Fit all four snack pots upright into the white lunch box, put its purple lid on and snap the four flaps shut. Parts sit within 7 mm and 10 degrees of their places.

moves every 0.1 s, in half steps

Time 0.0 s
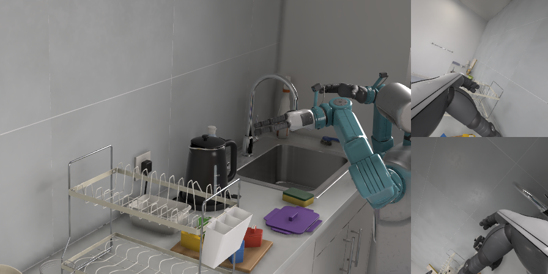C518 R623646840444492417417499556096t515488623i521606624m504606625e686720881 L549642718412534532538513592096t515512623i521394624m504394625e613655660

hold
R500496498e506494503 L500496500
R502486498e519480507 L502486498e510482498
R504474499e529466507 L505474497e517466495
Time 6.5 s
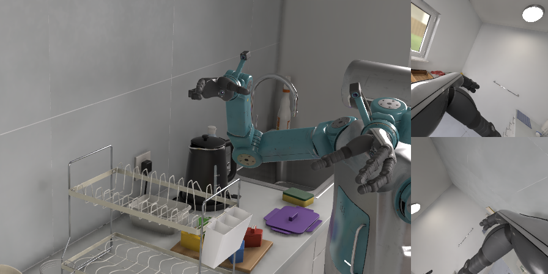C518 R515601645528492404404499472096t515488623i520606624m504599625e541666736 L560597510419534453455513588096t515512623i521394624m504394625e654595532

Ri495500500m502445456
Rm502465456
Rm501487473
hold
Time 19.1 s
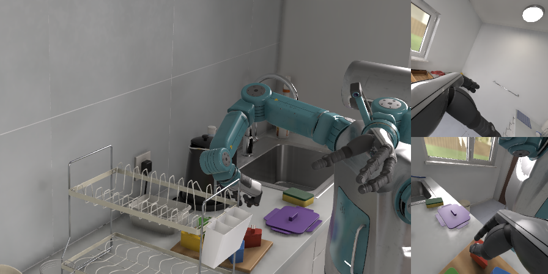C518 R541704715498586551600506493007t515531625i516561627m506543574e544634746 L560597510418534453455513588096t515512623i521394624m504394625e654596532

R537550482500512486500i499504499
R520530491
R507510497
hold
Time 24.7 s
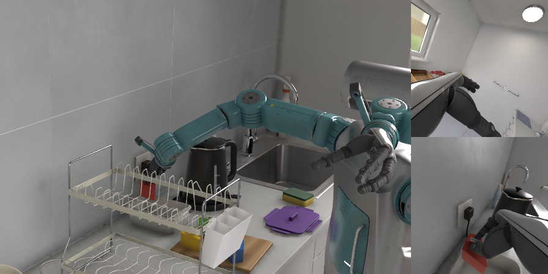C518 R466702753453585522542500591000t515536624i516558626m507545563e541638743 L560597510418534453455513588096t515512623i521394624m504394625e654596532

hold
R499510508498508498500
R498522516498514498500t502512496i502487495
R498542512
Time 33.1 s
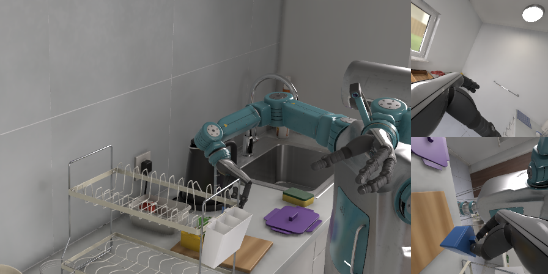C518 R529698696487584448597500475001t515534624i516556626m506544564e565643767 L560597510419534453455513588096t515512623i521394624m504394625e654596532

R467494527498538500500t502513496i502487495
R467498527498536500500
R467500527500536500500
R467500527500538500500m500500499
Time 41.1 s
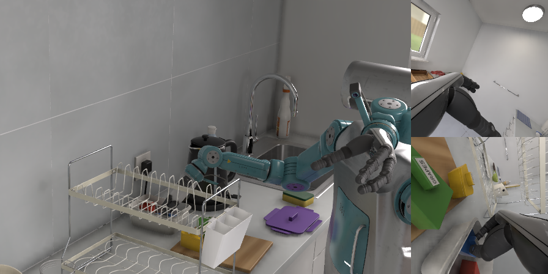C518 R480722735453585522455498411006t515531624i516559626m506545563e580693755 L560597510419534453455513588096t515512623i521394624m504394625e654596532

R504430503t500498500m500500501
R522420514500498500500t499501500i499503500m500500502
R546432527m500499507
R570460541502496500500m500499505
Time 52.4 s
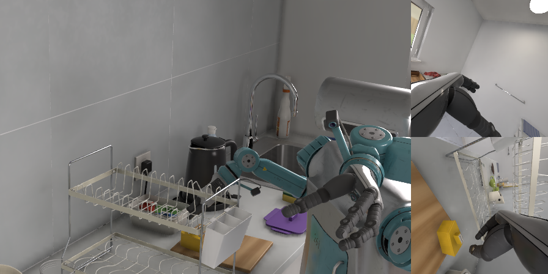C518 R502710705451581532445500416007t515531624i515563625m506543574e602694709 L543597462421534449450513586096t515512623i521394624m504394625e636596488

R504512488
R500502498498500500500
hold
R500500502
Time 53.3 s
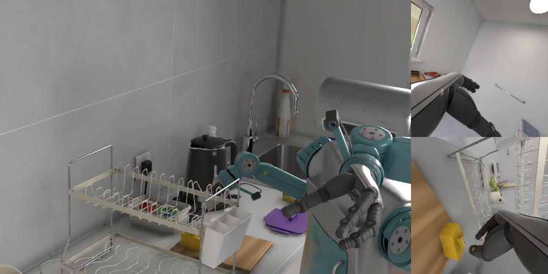C518 R502712704450581532445499416008t515531624i515563625m506543574e603695707 L543597462421534449451513586096t515512623i521394624m504394625e637596488

R499546504
R499542504
R500526502500502500500
hold
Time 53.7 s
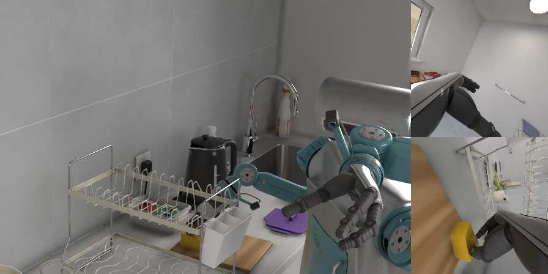C518 R502720705451581533445500417011t515528624i515565625m506543574e604697704 L543597462421534449451513586096t515512623i521394624m504394625e636596488

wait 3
R500500500t500505500i500496500
R502502500500500502500
Rt500505500i500496500
Rt500504500i500496500
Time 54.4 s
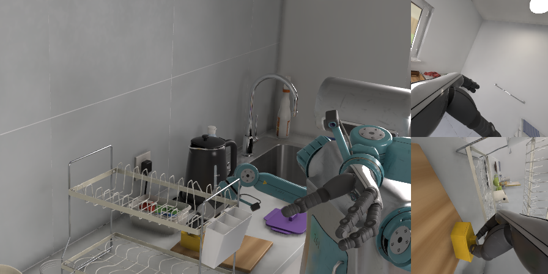C518 R502720705451581533445500417006t515532624i515562625m506543574e605697703 L543597462421534449451513586096t515512623i521394624m504394625e636596488

Rt500504500i500496500
Rt500504500i500496500
Rt500499500i500499500
Rt501504498i501495498m500500499
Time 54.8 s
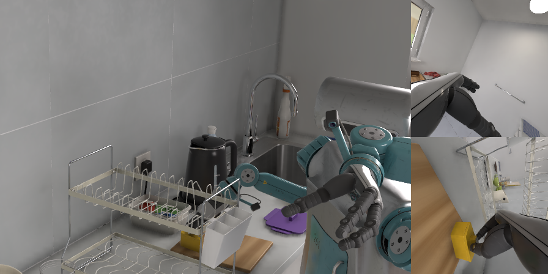C518 R502720705451581533445500417002t515535625i516559626m506543574e605697703 L543597462421534449451513586096t515512623i521394624m504394625e636596488

Rt501509497i502491497m500500497
Rt501514496i502488496
R500492500t501513496m500500497
R500480500m500500497
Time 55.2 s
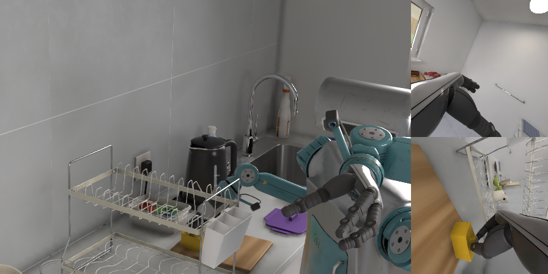C518 R502720705451581533445500417000t515536624i516558625m506544571e605697703 L543597462421534449451513586096t515512623i521394624m504394625e636596488

R498452500m500500497
R498424500m500500497
R495410505m500500497e473470542
R485414516500498500500e462464547
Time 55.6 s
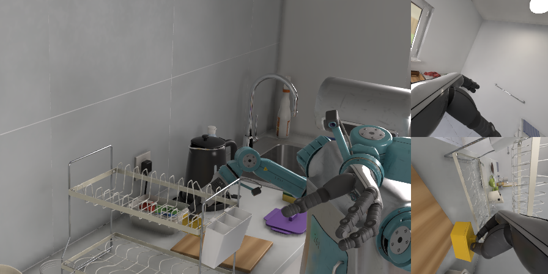C518 R502706705451581533445500417000t515536624i516558625m506544568e601693709 L543597462421534449450513586096t515512623i521394624m504394625e636596488

R460440538500496500500m500500497e446466546
R436466561500494500500e434466544
R426486573500492500500m500500497
R423496577500492500500
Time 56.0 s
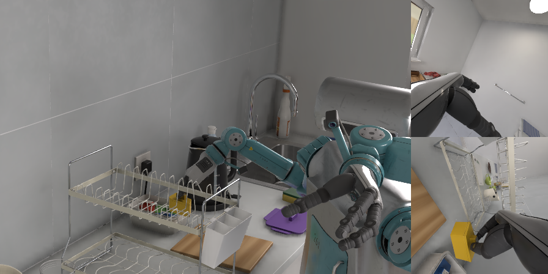C518 R490697717450581530449500414000t515536624i516558625m506544565e588686719 L543597462421534449451513586096t515512623i521394624m504394625e636596488

R421500577500492500500
R421500577502492500500m500501499
R422500575502492502500
R424504573500492502500
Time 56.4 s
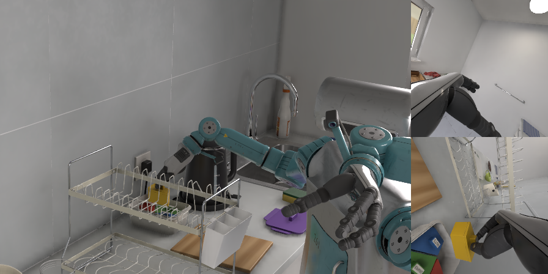C518 R473697733448581526454500411000t515536624i516558625m507545563e572676725 L543597462421534449451513586096t515512623i521394624m504394625e637596488

R438520559
R457534544502498500500
R478528523
R493512507
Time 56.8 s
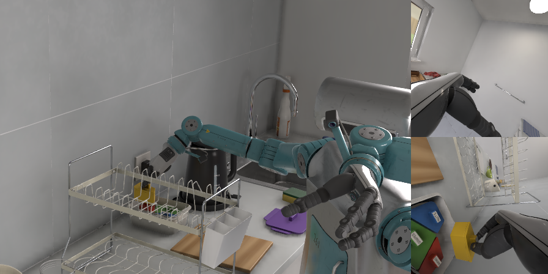C518 R464701742447581525457500410000t515536624i516558625m507545563e561668726 L543597462421534449451513586096t515512623i521394624m504394625e636596488

hold
hold
R500500500
hold
hold
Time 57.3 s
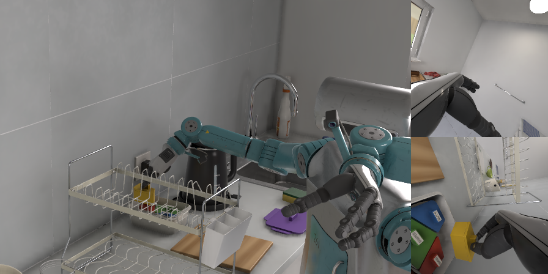C518 R463702742447581525456500410000t515536624i516558625m507545563e561669725 L543597462421534449451513586096t515512623i521394624m504394625e636596488

R496510499498498502500
R492524499495496503500
R494544499
R498558500
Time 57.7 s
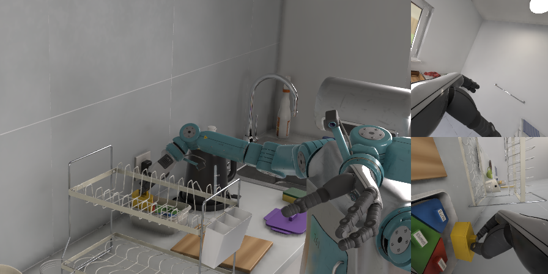C518 R462709742446581523458497409000t515536624i516558625m507545563e559671724 L543597462421534449451513586096t515512623i521394624m504394625e636596488

R502562500
R504560501
R504548503
R506536501
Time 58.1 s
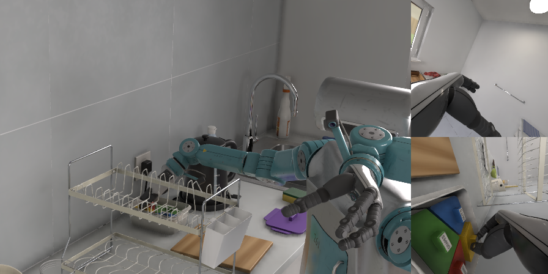C518 R463720743446581523458497409000t515536624i516558625m507545563e558676722 L543597462421534449451513586096t515512623i521394624m504394625e637596488

R504520501
R502510500
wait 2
R500502500t501508497i502491497
Rt500503499i500497499
R500504500t500499500i500501500
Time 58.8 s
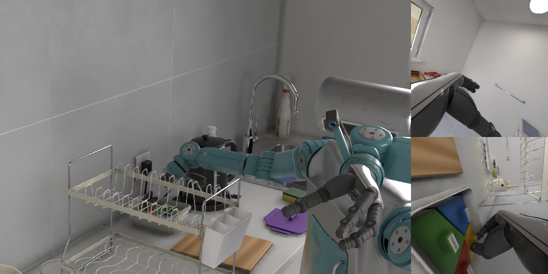C518 R463722743445581523458497409001t515535624i516558625m507545563e558677721 L543597462421534449451513586096t515512623i521394624m504394625e636596488

Rt500499500
R500502500t500498500i500502500
R500496500i500503500
R500464500
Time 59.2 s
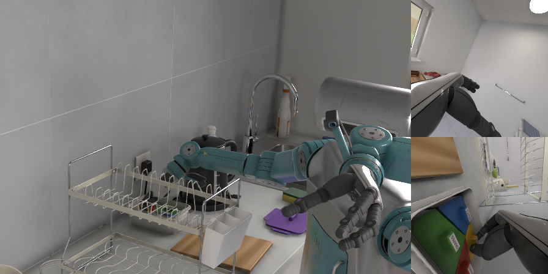C518 R464722743446581523458497409004t515533624i516560625m507545563e558677721 L543597462421534449451513586096t515512623i521394624m504394625e636596488

R504428501500502502500e518478517
R528420502500510500500t500499500m500500502e546492515
R558436507498522500500m500498504e573510511
R579464512498532500500t500499500m500499507e595528501
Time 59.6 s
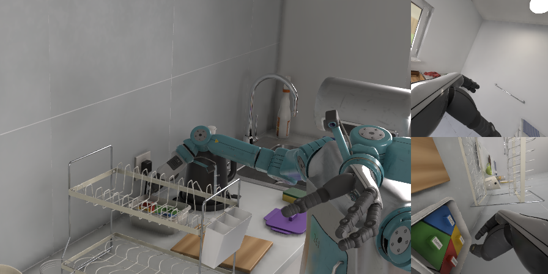C518 R472707744448581528448497414005t515533624i516562625m507544566e568675724 L543596462421534449451513586096t515512623i521394624m504394625e637596488

R593486516498536500500t500499500m500499504e601540487
R599498517498540500500m500500503
R599500517496540499500m500500502
R599500515496540499500
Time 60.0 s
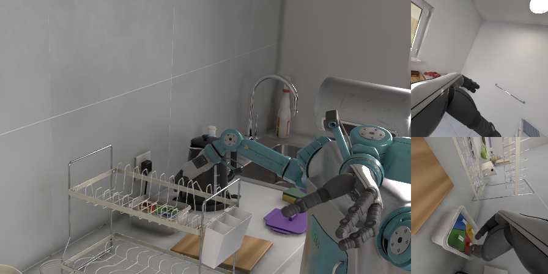C518 R490706747457581539429495430006t515532624i516562625m507543570e589683720 L543597462421534449451513586096t515512623i521394624m504394625e636596488

R599502515498538500500m500500502
R597502515498538500500m500500502
R595502517498540500500m500500502
R595502517498540500500m500500502
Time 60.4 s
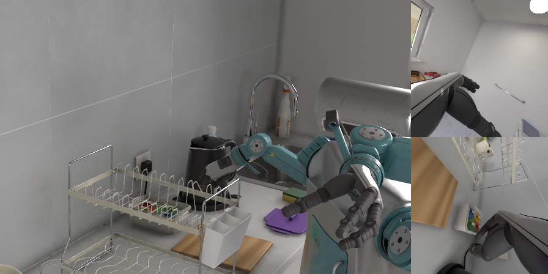C518 R514706752471582550410494457006t515532624i516562625m507543572e607689711 L543597462421534449450513586096t515512623i521394624m504394625e636596488

R595500517498538498500m500500502
R595500515498538498500e549522445
R595502517500540498500
R593502516500540498500
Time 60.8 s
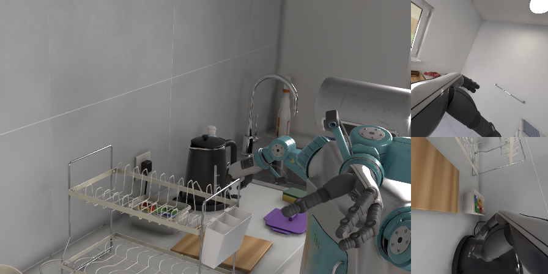C518 R535706755487582555401495485006t515532624i516562625m507543574e618693699 L543597462421534449450513586096t515512623i521394624m504394625e636596488

R593500516498540498500
R593500516499538496500
R593500516499538496500
R592502518499540496500e528498462
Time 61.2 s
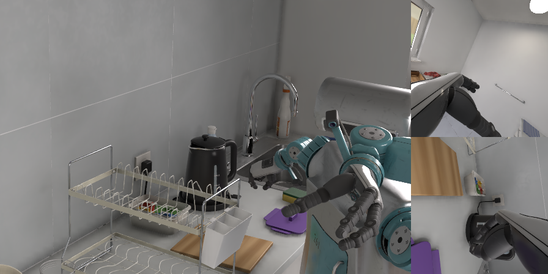C518 R556706759505583556401497514006t515532624i516562625m507543574e625695689 L543597462421534449450513586096t515512623i521394624m504394625e636596488

R592502518499540496500e526496466
R592500518499540496500e521498467
R589506516498538498500e515500468
R573528513498532498500
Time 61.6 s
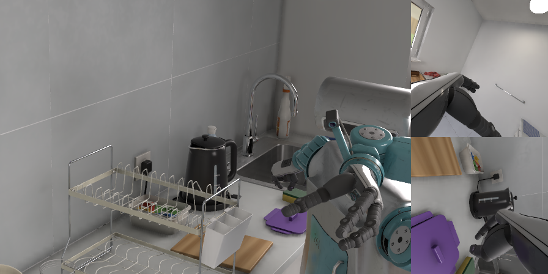C518 R576707762522583551409499541006t515532624i516562625m507543574e630694682 L543597462421534449451513586096t515512623i521394624m504394625e637596488

R555554511498524498500
R529570507
R508572501
R500546500
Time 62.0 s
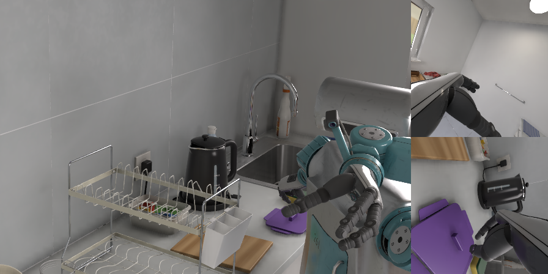C518 R581721763526584548412500548006t515532624i516562625m507543574e628699674 L543597462421534449451513586096t515512623i521394624m504394625e636596488

hold
hold
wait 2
R500520500500502500500t500496500i499503500
R504538501
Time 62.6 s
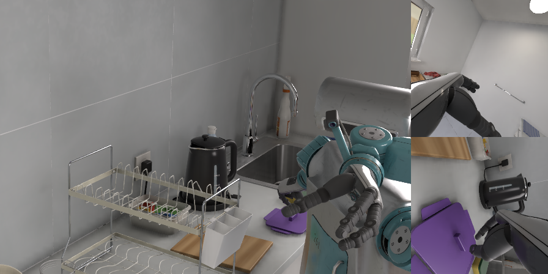C518 R582723764526584548412500548007t515531624i516563625m507543574e627700672 L543597462421534449451513586096t515512623i521394624m504394625e637596488

R504546499e496508485
R504540499498500500500
R502526498
R500510500
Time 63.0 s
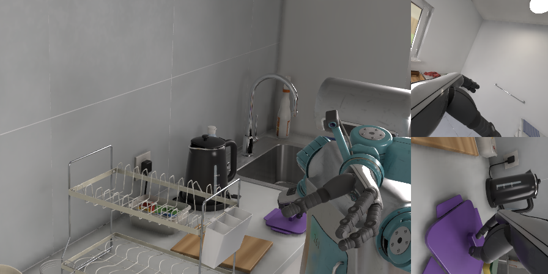C518 R582731763527584547413500549011t515528624i515565625m507543574e626702670 L543597462421534449451513586096t515512623i521394624m504394625e636596488

hold
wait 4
R502498502
hold
hold
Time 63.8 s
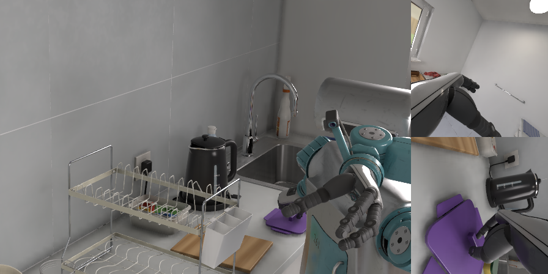C518 R582731764527584547413500549011t515528624i515565625m507543574e626702670 L543597462421534449451513586096t515512623i521394624m504394625e636596488

hold
R499502504t500504500i500495500
R501504506502502500500
Ri500495500
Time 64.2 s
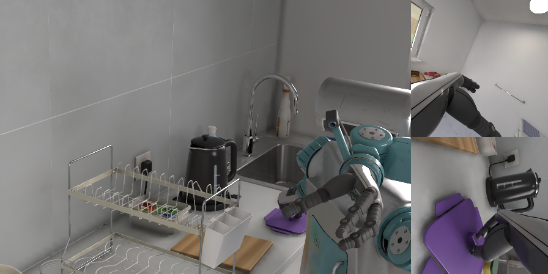C518 R583731765527584548413500549006t515531624i515561626m507543574e626702670 L543597462421534449451513586096t515512623i521394624m504394625e636596488

Rt500503500i500495500
Rt500498500i501494500
Ri501494500
Ri501493499
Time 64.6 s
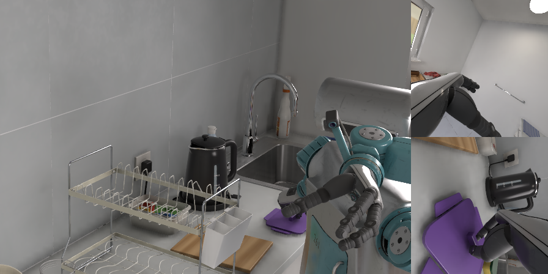C518 R583731765527584548413500549005t515530624i516557626m507543574e626702670 L543597462421534449451513586096t515512623i521394624m504394625e636596488

Rt500501500
Rt501507499i501493498m500500499
R502500500t501513497i502490496m500500497
R500494500t501515496i502488495
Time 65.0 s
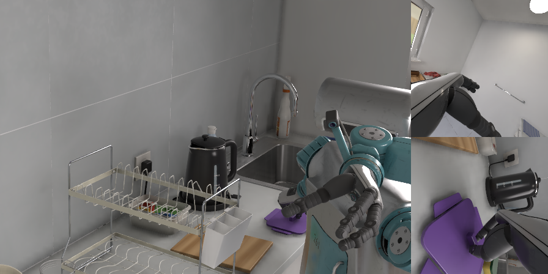C518 R583731764527584548413500549002t515531624i516553625m507543572e626702670 L543597462421534449451513586096t515512623i521394624m504394625e636596488

R500482500t501511497i502490496m500500497
R500450502t500507499i501493498m500500497
R500422500t501506499i501494498m500500497
R496410497500498500500m500500497e523466536
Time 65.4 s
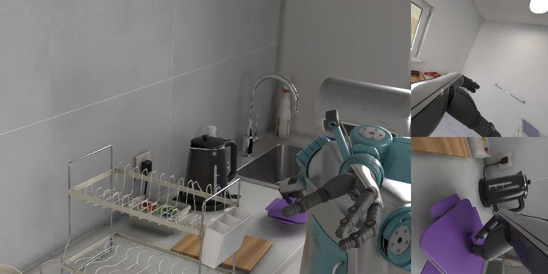C518 R583722765527584548413500549002t515531624i516554626m507543569e628700673 L543597462421534449450513586096t515512623i521394624m504394625e636596488

R491412495500494500500t501508498i501492497m500500497
R471426479500484500500t501510497i502491496m500500497
R449444464500472500500t501511497i502489496m500500497
R434466453500466500500t501512497i502488496
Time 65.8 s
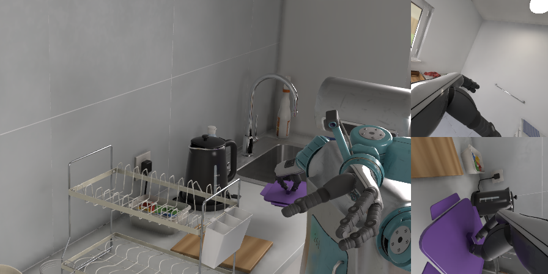C518 R575705759520583552407500536002t515532624i517554625m507543565e631694680 L543597462421534449450513586096t515512623i521394624m504394625e636596488

R433484451500462500500t501513496i502487495m500501498
R431490451500462500500e502492514
R429490450498462500500e499490522
R426490452498462500500t502513496m500501499e494492527
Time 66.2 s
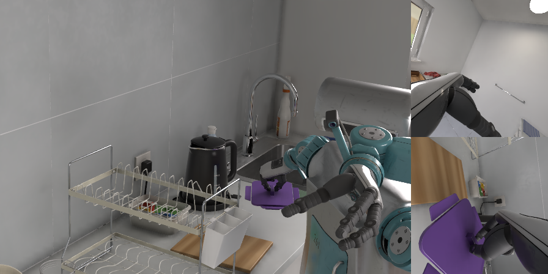C518 R561703750507584555401500512002t515532624i517553625m507544563e631692683 L543597462421534449450513586096t515512623i521394624m504394625e636596488

R426490456500460502500e487494530
R425492460500462502500e482496538
R425490464500462500500
R422490468500462500500
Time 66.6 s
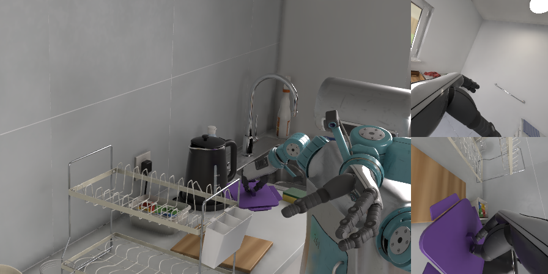C518 R544701741492583555401500484002t515532624i517553625m507545563e628691691 L543597462421534449451513586096t515512623i521394624m504394625e636596488

R419490473498462502500
R416490479498462502500
R414490483500462500500
R411490486500462500500e441478566
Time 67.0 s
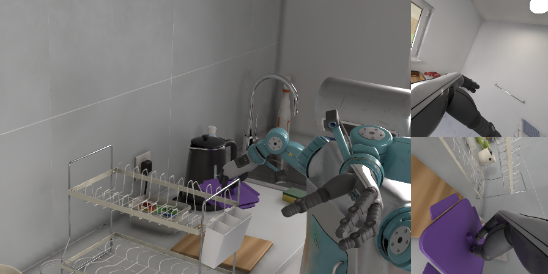C518 R523699735475584549411500454002t515532624i517553625m507545563e617689704 L543597462421534449451513586096t515512623i521394624m504394625e636596488

R408490490500462500500
R408490496500462502500
R405490499500462502500
R405488501500460500500
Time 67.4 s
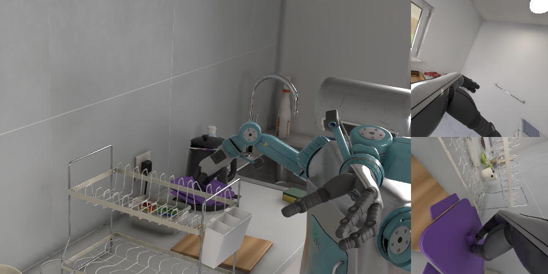C518 R503697734462584539428500431002t515532624i517553625m507545563e602684717 L543597462421534449451513586096t515512623i521394624m504394625e637596488

R403488501502462500500
R403490501500462502500
R407494502500464502500
R420510504500470500500
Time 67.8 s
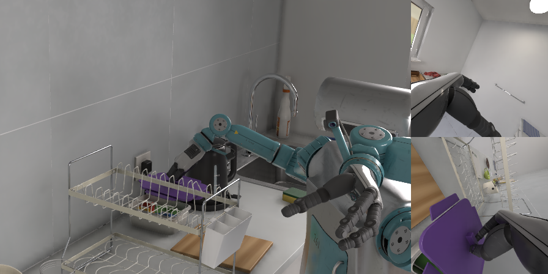C518 R482695734453584527450500414002t515532624i517553625m507545563e582675725 L543597462421534449451513586096t515512623i521394624m504394625e637596488

R441526503502476500500
R469522501
R490508500500496502500
hold
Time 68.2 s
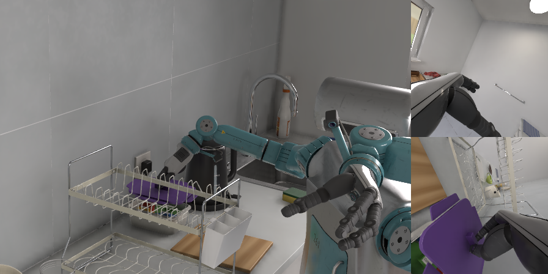C518 R476699734450584523457500410002t515532624i517553625m507545563e573671727 L543597462421534449451513586096t515512623i521394624m504394625e636596488

hold
hold
hold
hold
R492526525505504495500
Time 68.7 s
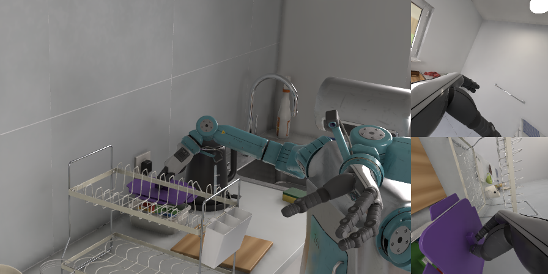C518 R476699734450584523457500410002t515532624i517553625m507545563e574671727 L543597462421534449451513586096t515512623i521394624m504394625e636596488

R484552550507508491500
R482564552507506491500
R488562537505504493500
R495544519
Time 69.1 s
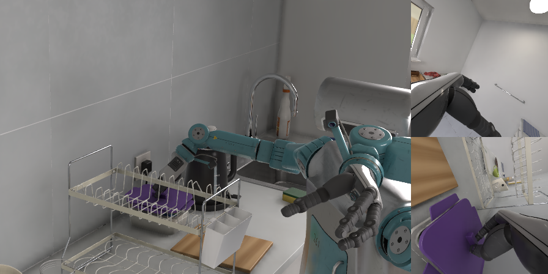C518 R473710743456585529454506411002t515532624i517553625m507545563e568669727 L543597462421534449451513586096t515512623i521394624m504394625e636596488

R497522506
R497510495498500502500
R495506491495502503500t503514496i502488496
R497506493489502504500
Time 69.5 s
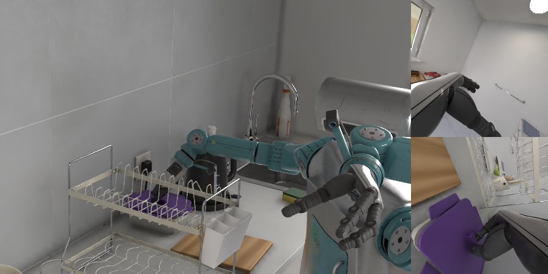C518 R472715744456585528453505412003t516532624i517553625m507545563e567670727 L543597462421534449451513586096t515512623i521394624m504394625e636596488

R500508500485500506500
R504506501489500504500
R508504499
R509504497
